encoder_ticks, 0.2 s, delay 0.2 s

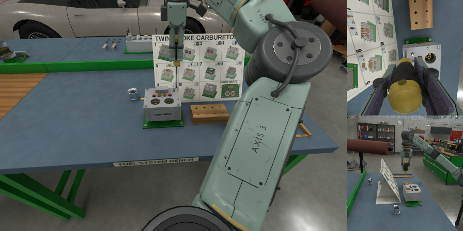R joints 27 122 -78 67 117 -111 -52, 751 123 1120, 0 1 -100, -98 -19 -1, 30. Torso joints 601. Base. Head 13 45. Camera 235 18 1334, 69 15 -70, 22 -98 0
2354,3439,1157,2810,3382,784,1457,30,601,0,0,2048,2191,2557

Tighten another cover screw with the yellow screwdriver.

2351,3448,1139,2804,3391,787,2059,22,601,0,0,2048,2191,2557
